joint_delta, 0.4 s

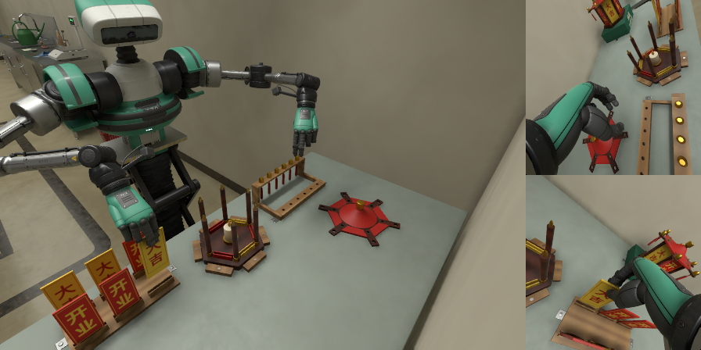R joints 58 70 -59 119 49 -66 53, 498 -257 198, 7 2 -100, 100 -2 7, 0, tips 15 40 124, 24 51 126, 7 52 125, -10 40 62, -21 40 56. L joints 75 62 -64 87 101 -68 -34, 535 272 243, 0 0 -100, -58 81 0, 34, tips 15 -22 124, 24 -71 125, 6 -71 126, -10 -40 66, -21 -39 59. Torso joints 349. Base. Camera 1018 -415 689, -57 61 -55, 73 68 -1

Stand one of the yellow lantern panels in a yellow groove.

R636340502409556345480500t507544472i492474486m497478486r500501495l500500497 L501501501501500499501500t500501500i501500501m500500500r500500499l500500499 T499 B500500500
